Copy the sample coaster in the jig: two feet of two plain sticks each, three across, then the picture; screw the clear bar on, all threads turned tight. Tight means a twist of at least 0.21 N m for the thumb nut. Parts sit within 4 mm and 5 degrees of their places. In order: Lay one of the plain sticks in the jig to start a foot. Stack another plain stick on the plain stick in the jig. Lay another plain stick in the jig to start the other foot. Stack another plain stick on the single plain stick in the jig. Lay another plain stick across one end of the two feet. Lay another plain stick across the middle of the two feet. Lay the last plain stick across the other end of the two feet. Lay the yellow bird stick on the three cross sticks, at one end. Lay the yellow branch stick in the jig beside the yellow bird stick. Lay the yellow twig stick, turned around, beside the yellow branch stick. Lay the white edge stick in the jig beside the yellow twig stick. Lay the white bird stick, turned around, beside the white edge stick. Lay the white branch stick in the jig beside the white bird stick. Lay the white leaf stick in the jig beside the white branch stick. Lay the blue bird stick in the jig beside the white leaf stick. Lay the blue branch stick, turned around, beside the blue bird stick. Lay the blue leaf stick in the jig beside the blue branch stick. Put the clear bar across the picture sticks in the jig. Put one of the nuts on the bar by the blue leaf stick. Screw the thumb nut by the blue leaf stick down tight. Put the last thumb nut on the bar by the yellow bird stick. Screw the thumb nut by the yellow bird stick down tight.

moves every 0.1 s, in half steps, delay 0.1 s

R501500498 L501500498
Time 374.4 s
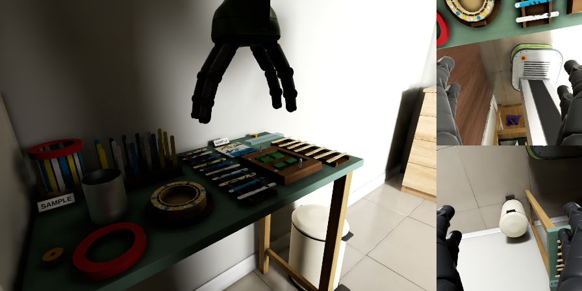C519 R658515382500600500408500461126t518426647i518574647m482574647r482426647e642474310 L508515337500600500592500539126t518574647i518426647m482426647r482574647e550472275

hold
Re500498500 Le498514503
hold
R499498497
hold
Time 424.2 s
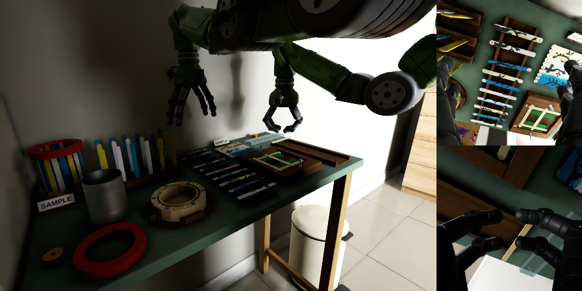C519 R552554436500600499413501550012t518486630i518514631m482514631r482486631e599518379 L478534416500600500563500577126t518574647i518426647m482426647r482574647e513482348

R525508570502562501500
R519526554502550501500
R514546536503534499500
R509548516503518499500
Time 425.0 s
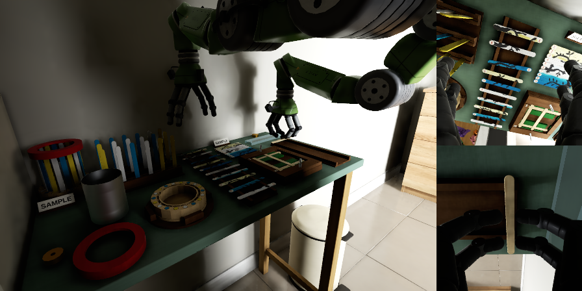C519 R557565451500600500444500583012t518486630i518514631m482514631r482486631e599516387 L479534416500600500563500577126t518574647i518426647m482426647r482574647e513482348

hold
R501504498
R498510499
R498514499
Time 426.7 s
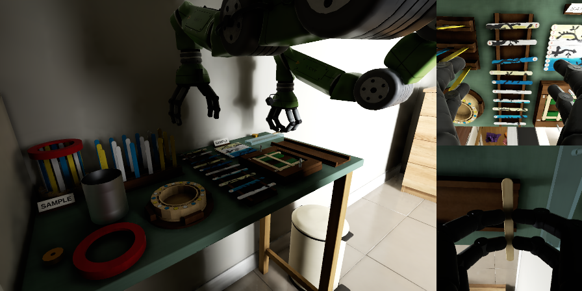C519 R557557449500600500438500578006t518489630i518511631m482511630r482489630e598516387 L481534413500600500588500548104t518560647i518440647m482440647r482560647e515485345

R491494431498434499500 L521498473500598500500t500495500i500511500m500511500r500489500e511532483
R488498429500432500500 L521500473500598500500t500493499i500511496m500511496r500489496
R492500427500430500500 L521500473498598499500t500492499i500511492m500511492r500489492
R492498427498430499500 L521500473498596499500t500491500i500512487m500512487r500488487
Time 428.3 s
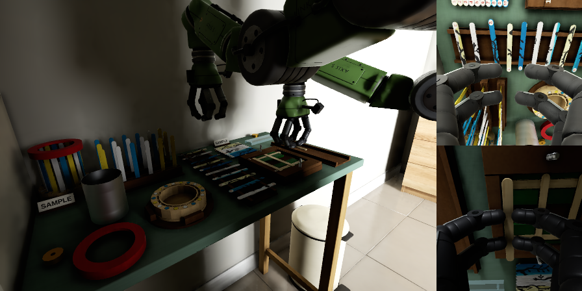C519 R550557406500600500416500445006t518489630i518511631m482511630r482489630e610516362 L490534402500600500555500417023t518523631i518484630m482484630r482515630e521495335

Lt500499500
R500502500 Lt500498499i500504499m500504499r500496499
R500514500 Lt500500501i500501500m500501500r500499500
R502526501 Lt500497499i500503499m500503499r500497499
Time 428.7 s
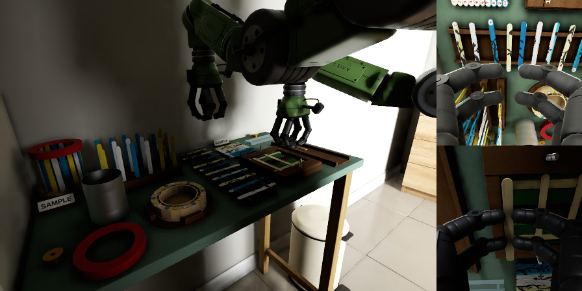C519 R550557406500600500416500446006t518489630i518511631m482511630r482489630e610516362 L490534402500600500555500417016t518517630i518486630m482486630r482514630e521495335

R503530499500498500500 Lt500498501i500498501m500498501r500502501
R501526498 Lt500498500
R501520498
R501514498t500502499i500497498m500496498r500504498 Lr500501500
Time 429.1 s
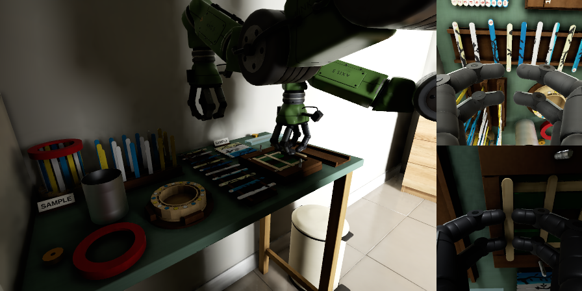C519 R550563406500600499416500445006t518489630i518511631m482511630r482489630e611518362 L490534402500600500555500417012t518515631i518486630m482486630r482514630e521495335

Rt500501499i500499499m500499499r500502499
R501502498t500499500i500501500m500501500r500499500
Rt500498500m500502500r500498500
Rt500497500i500502500m500502500r500497500
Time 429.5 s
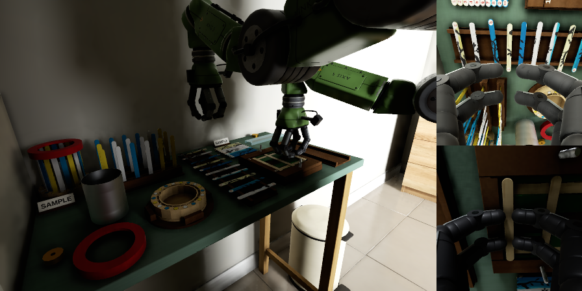C519 R550565406500600500416500445006t518489630i518511630m482511630r482489630e611518361 L490534402500600500555500417013t518514631i518485631m482485631r482514631e521495335

Ri500503500m500503500
Rm500502500
hold
R501496498r500499500 L501500498
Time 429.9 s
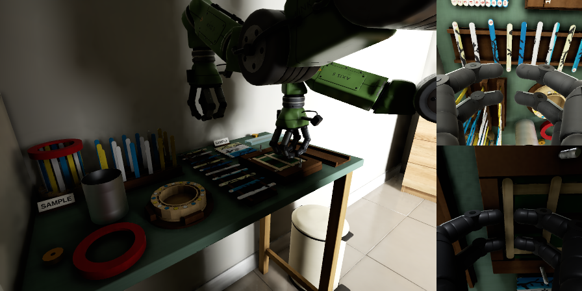C519 R550565406500600500416500445011t518486630i518513630m482514630r482487630e611518361 L490534402500600500555500417013t518514631i518485631m482485631r482514631e521495335

R501480498 L501514498
R501464498e498496503 L501532498e502510497
R500460500e491490506 L501552498
R500468500t500500501e491488506 L502568497
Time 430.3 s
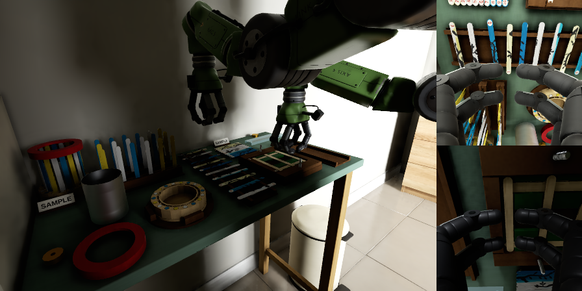C519 R550560406500600500416500445012t518486630i518514630m482514631r482486630e611518362 L490538402500600500555500417013t518514631i518485631m482485631r482514631e521496335

R500482500e495488504 L501582498500500500500
Re498494499 L501588498
R501498498 L501580498
L501566498
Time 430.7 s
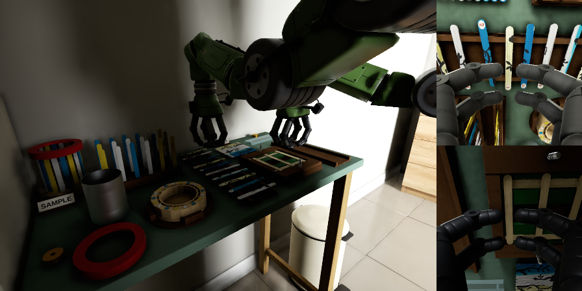C519 R550557406500600500416500445012t518486631i518514630m482514631r482486630e610516362 L490556402500600499555499417013t518514631i518485631m482485631r482514631e522504334

L501546498
L502530497
L502514497
hold
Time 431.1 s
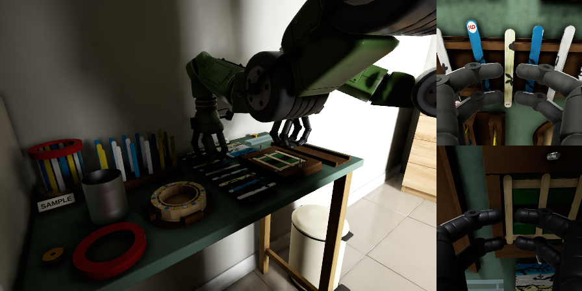C519 R550557406500600500416500445012t518486631i518514630m482514631r482486630e610515362 L490565402500600500555500417013t518514631i518485631m482485631r482514631e522507332

hold
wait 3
L503498499
hold
L501498498
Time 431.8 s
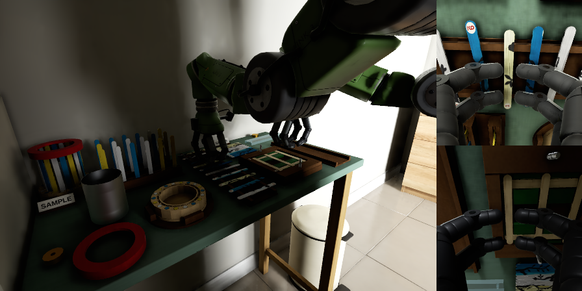C519 R550557406500600500416500445012t518486631i518514630m482514631r482486630e610515362 L490565402500600500555500417013t518514631i518485631m482485631r482514631e522508332

hold
L501498498
hold
L501504498
L501512498
L501514498
L500512500
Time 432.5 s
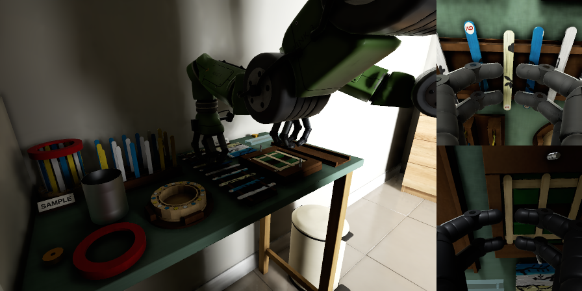C519 R550557406500600500416500445012t518486631i518514630m482514631r482486630e610515362 L490566402500600500555500417013t518514631i518485631m482485631r482514631e522508332

L500506500
hold
hold
Lt500495500i500505500m500505500r500495500
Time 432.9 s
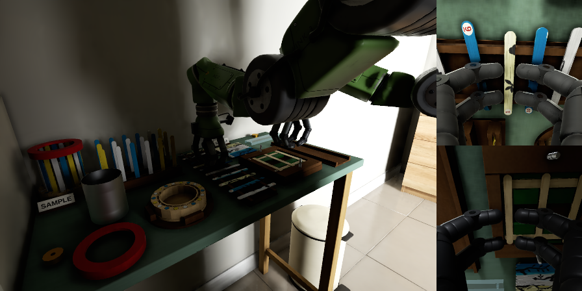C519 R550557406500600500416500445012t518486631i518514630m482514631r482486630e610515362 L490568402500600500555500417013t518514631i518485631m482485631r482514630e522508332

hold
Lt500495500i500505500m500505500
Lt500499500m500505500r500495500
Lt500500498i500503498m500503498r500498498
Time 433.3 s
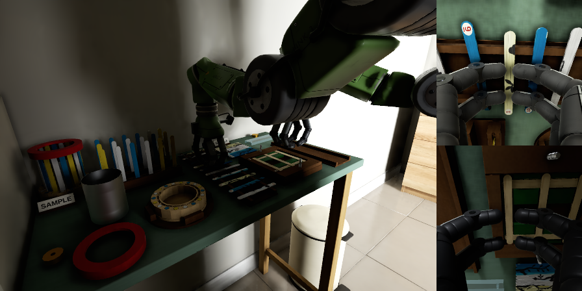C519 R550557406500600500416500445012t518486631i518514630m482514631r482486630e610515362 L490568402500600500555500417006t518510631i518489631m482489631r482511631e522508332

Lt500498497i500506496m500506496r500495496
R503490502 L501492498
R509474508 L501472498i500505497m500505497
R522470525 L507448500t500497499r500494497
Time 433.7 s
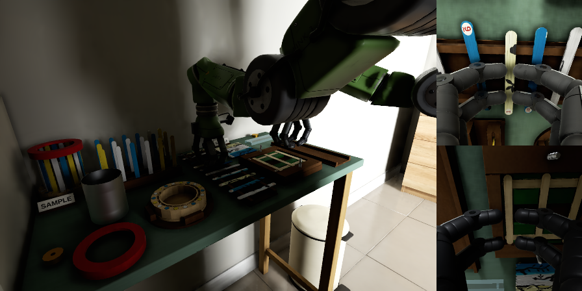C519 R550557406500600500416500445012t518486631i518514630m482514631r482486630e610515362 L490567402500600500555500417006t518511630i518490631m482490631r482511630e522508332

R539480546 L518432502502500501500i500504498
R554494566 L542440507503500502500
R564498580 L571462512503500502500
R568500588 L594484515505502503500
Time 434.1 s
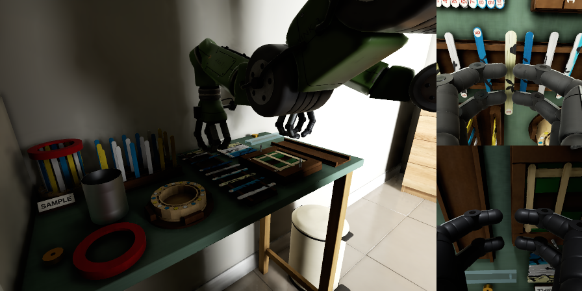C519 R557553415500600499416499445012t518486631i518514630m482514631r482486630e610513364 L494556403499600502555502417006t518511630i518490631m482490631r482511631e524505332

R570500589 L604494518507502505500
R566500584 L606498519507500505500
R560498575 L607498517507500505500
R549498560 L600500517505502503500
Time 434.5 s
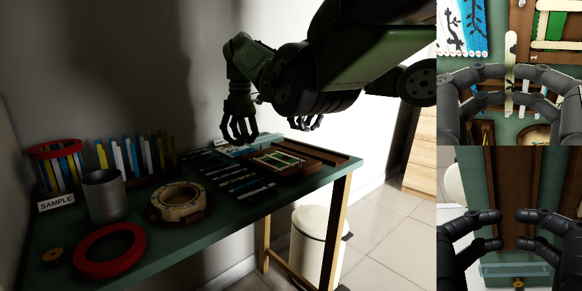C519 R570553431499600499416499445012t518486631i518514630m482514631r482486630e611512370 L511554406496600505555506416006t518511630i518490631m482490631r482511631e531506329

R535498541 L588502514506502502500
R519498522 L564508510504500501500
R506498509 L534518504
L513518499503500499500
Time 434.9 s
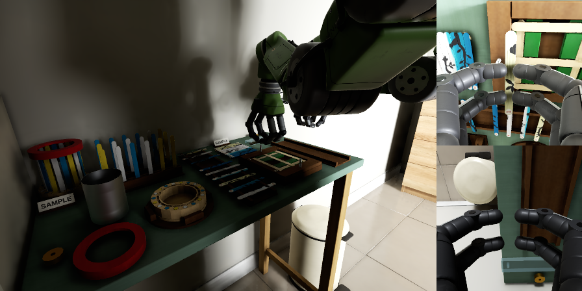C519 R580553443500600499416499445012t518486631i518514630m482514631r482486630e611510376 L532554410493599509554512417006t518511630i518490631m482490631r482511631e536506328

L501510498
hold
hold
L501500498
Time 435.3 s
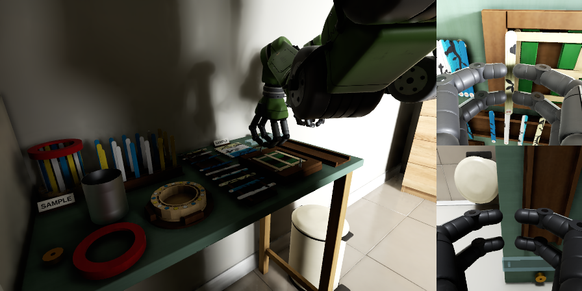C519 R579553443500600500416500445012t518486631i518514630m482514631r482486630e610510376 L534557410493599510554512417006t518511630i518490631m482490631r482511631e537507327

L501508498
L499524497
L497532498500498500500
L498528499
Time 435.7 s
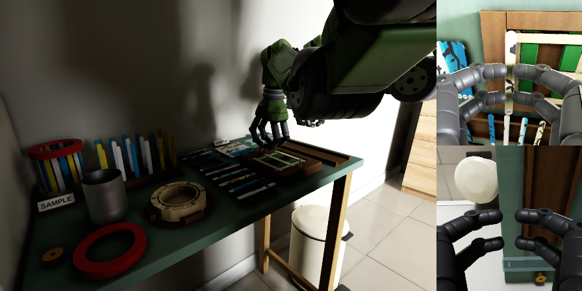C519 R580553443500600500416500445012t518486631i518514630m482514631r482486630e610511376 L534559410493599510554512417006t518511630i518490631m482490631r482511631e537507327

L498522499
L499518497500500500500
L499512497t500499499i500502499m500502499r500497498
Lt500500499i500501500m500501500r500499500
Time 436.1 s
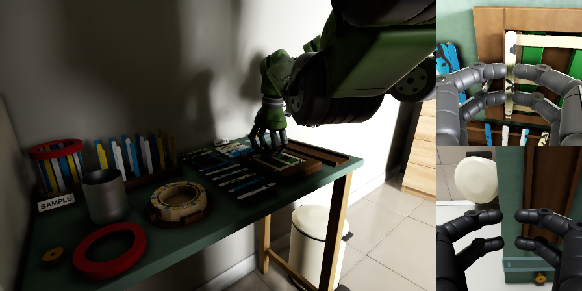C519 R579553443500600500416500445012t518486631i518514630m482514631r482486630e610511376 L533565410493599510555512417006t518511630i518490631m482490631r482511631e537509327

L501500498t500501500i500499500m500499500r500501500
Lt500502500i500498500m500498500r500502500
Lt500503500i500497500m500497500r500503500
Li500497500m500497500
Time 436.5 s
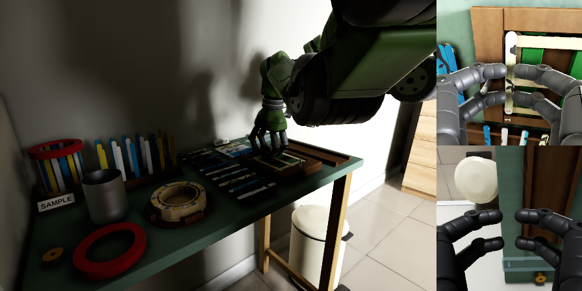C519 R579553443500600500416500445012t518486631i518514630m482514631r482486630e610511376 L533565410493599510555512417007t518512630i518489630m482489631r482512631e537509327

Li500497500m500497500
Lm500497500
L498500499m500499500r500501500
L496500502
L495500504r500501500
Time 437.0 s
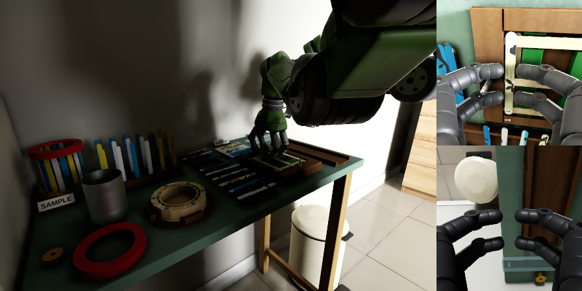C519 R579553443500600500416500445012t518486631i518514630m482514631r482486630e610511376 L533565410493599510555512417012t518514630i518486630m482486630r482514630e537509327

L497498505
L498498503i500500501m500500501
Li500499501m500499501
L499498497
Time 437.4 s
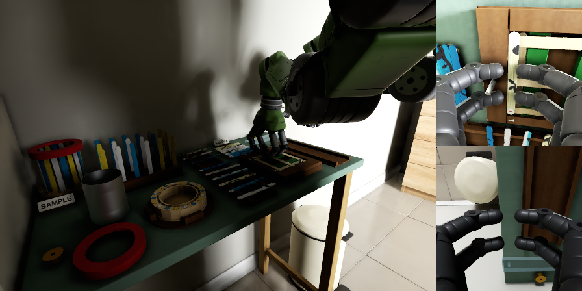C519 R579553443500600500416500445012t518486631i518514630m482514631r482486630e610511376 L533565412493599510555512417013t518515630i518486630m482486630r482515630e537509328

L502496494m500499500
Re499498502 L502486494498500499500e499502504
L502470497493500495500
L498452499490500493500
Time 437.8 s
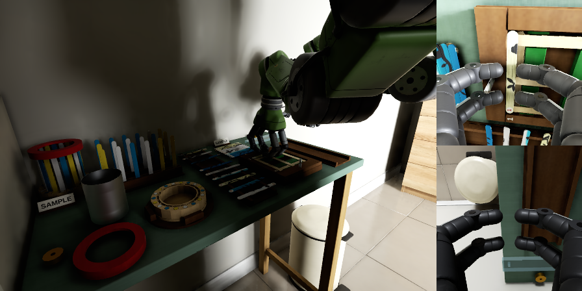C519 R579553443500600500416500445012t518486631i518514630m482514631r482486630e610510376 L533564411494599510555511417013t518515630i518485631m482485631r482515630e537509328

L495440494487500491500
L485448480487500491500
L472470456
L459492433497502498500
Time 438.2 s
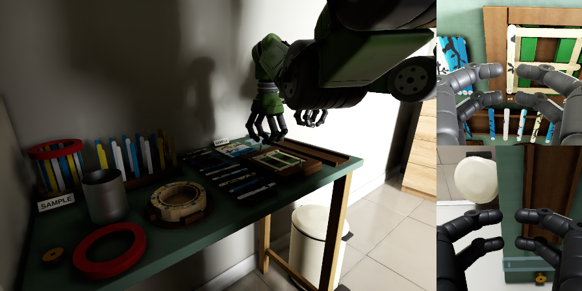C519 R579553443500600500416500445012t518486631i518514630m482514631r482486630e611510376 L532554409499600502555502417014t518514630i518485631m482485631r482515630e535504332

L449500419498502499500
L443504413
L443506413
L445508414499502502500
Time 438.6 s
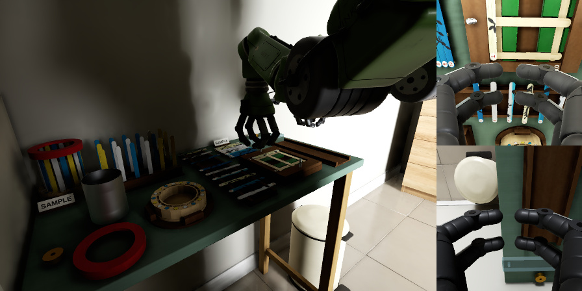C519 R579553443500600500416500445012t518486631i518514630m482514631r482486630e611510376 L523553397500600500554500416014t518514630i518485631m482485631r482515630e534505319

L447510418
L455522431
L469542450
L483550472
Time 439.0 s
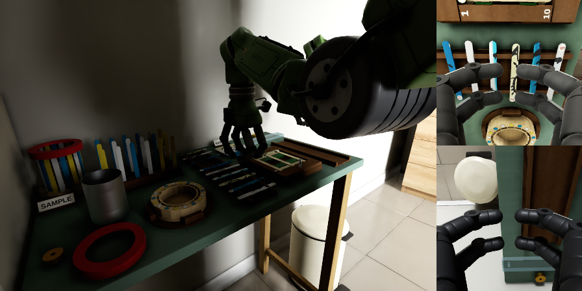C519 R579553443500600500416500445012t518486631i518514630m482514631r482486630e610510376 L511556378500600501554500416014t518514630i518485631m482485631r482515630e535507306

L493542488
L499524497
L501510498
L503502499500502500500
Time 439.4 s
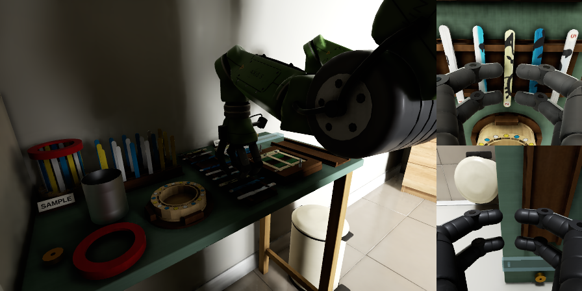C519 R579553443500600500416500445012t518486631i518514630m482514631r482486630e610510376 L508564375500600500554500416014t518514630i518485631m482485631r482515630e536510303

hold
hold
L501506498
L500512500
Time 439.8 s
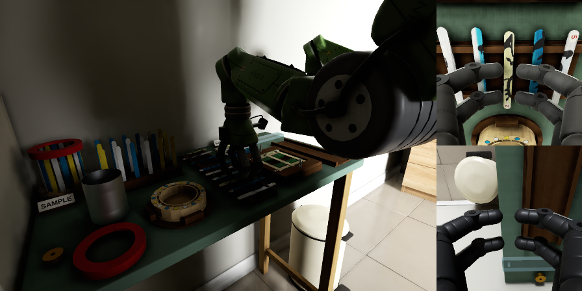C519 R579553443500600500416500445012t518486631i518514630m482514631r482486630e610510376 L509565375500600500553500415014t518514630i518485631m482485631r482515630e536510303

L500516500
L498512499500502500500
L499508497
hold
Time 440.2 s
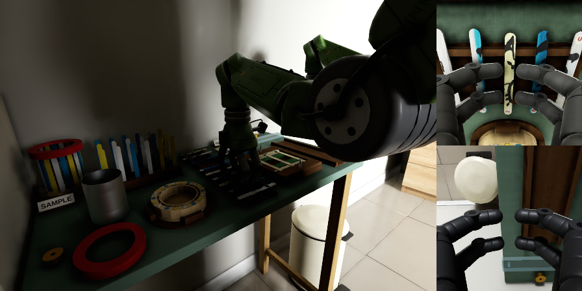C519 R579553443500600500416500445012t518486631i518514630m482514631r482486630e610510376 L508567375500600500553500415014t518514630i518485631m482485631r482515630e536511303

hold
Lt500498500i500503499m500503500r500497500
Lt500495500i500506499m500505500r500495500
Lm500505500
Li500505500m500505500r500495500
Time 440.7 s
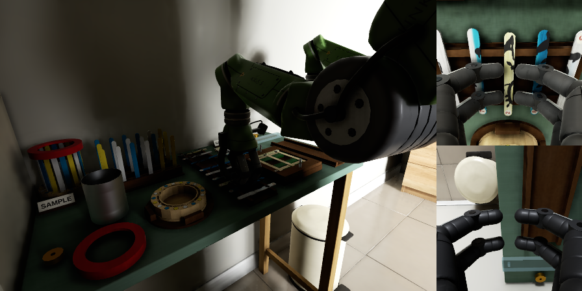C519 R579553443500600500416500445012t518486631i518514630m482514631r482486630e610510376 L508568375500600500552500415010t518513630i518487631m482487631r482513630e536511303

Lt500501500i500501500m500501500r500499500
Lt500499499i500503498m500503498r500497498
L501498498t500498498i500505497m500505497r500495497
L501482498m500505497
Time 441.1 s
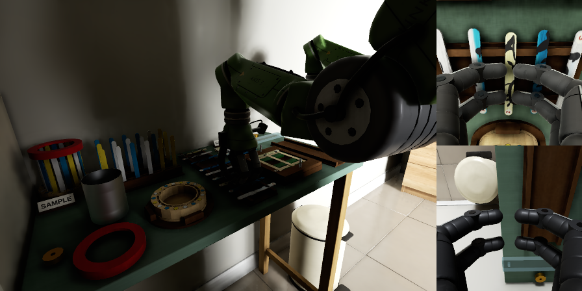C519 R579553443500600500416500445012t518486631i518514630m482514631r482486630e610510376 L508568375500600500552500415006t518511630i518490631m482489631r482511631e536511303

L503462499
L508442506502500501500
L516434516
L533450537503498502500
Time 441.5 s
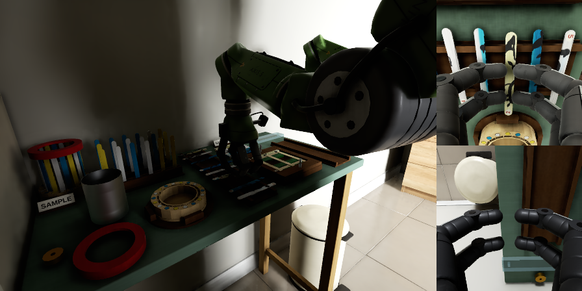C519 R579553443500600500416500445012t518486631i518514630m482514631r482486630e610510376 L509561375500600500552500415006t518511630i518490631m482489631r482511631e536509304

L551474557505498503500
L564490570507498505500
L567494575508500503500
L571496577508500503500
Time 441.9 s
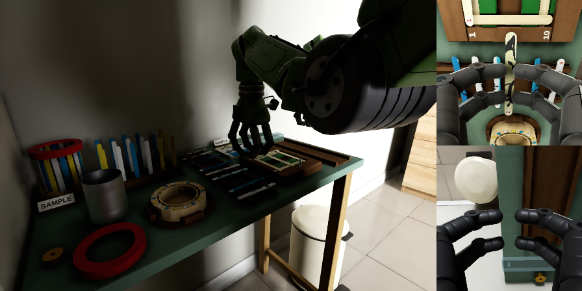C519 R579553443500600500416500445012t518486631i518514630m482514631r482486630e610510376 L518554386497600503553504415006t518511630i518490631m482489631r482511631e535506310

L570498574509498504500
L561500566509498504500
L549506553
L529514532504500501500
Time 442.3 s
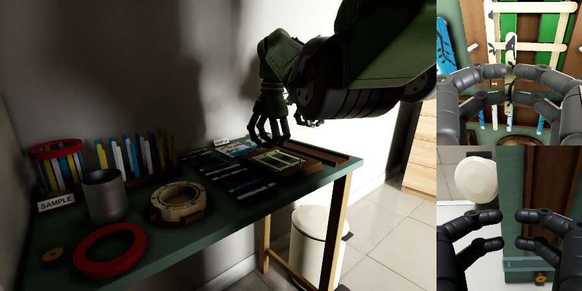C519 R579553443500600500416500445012t518486631i518514630m482514631r482486630e610510376 L532554401494600508554510416006t518511630i518490631m482489631r482511631e536505320

L514520512
L504514501
L501504498
hold
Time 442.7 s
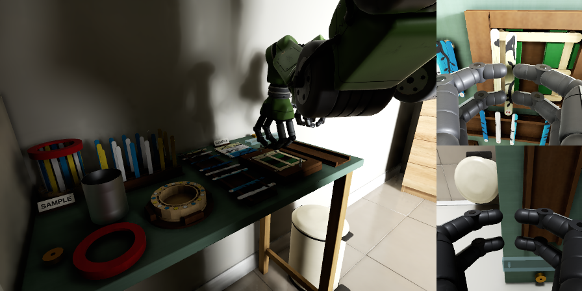C519 R579553443500600500416500445012t518486631i518514630m482514631r482486630e610510376 L536557406494599509554511416006t518511630i518490631m482489631r482511631e537506324

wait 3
L499500497
L498500496
hold
hold
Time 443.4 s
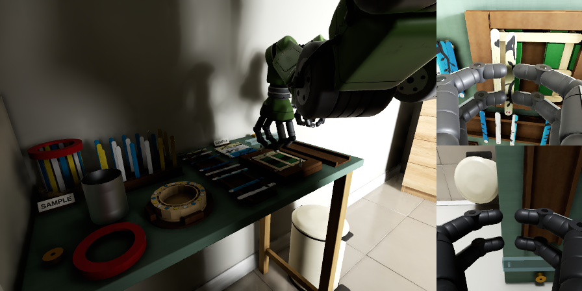C519 R579553443500600500416500445012t518486631i518514630m482514631r482486630e611510376 L536557406494599510554512416006t518511630i518490631m482489631r482511631e537506323

hold
L497516505502498501500
L494530508502496501500
L493532507500496500500
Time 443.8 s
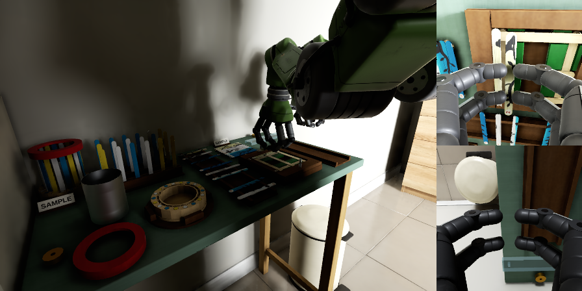C519 R579553443500600500416500445012t518486631i518514630m482514631r482486630e611510376 L536560407493599510554512417006t518511630i518490631m482489631r482511631e537506323

L494524505
L496520502
L500516500t500498499i500503498m500504498r500496498
L501508498t500499499i500501499m500501499r500499499
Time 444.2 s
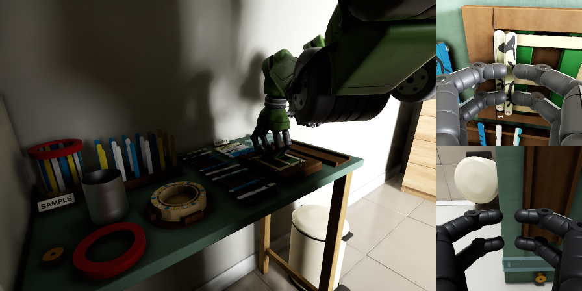C519 R579553443500600500416500445012t518486631i518514630m482514631r482486630e611510376 L535564408493599510556512418006t518511630i518490631m482489631r482511631e537507325

Lt500501500i500499500m500499500r500501500
Lt500502500m500498500r500502500
L499500497t500503500i500498500m500497500r500503500
Li500497500
